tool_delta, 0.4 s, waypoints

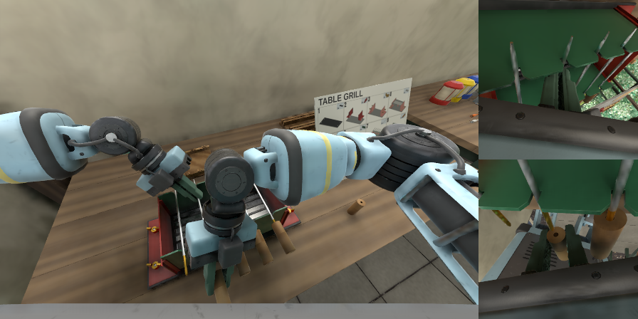R -39 366 39, -10 83 -55, 87 34 35, 21. L -109 355 212, 59 79 -16, 79 -53 31, 4. Base. Head 0 47. Camera 477, 0 73 69, 100 0 0

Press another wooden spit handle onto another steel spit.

R509499492500499499479 L501500501500500500496 B500500500 E499499
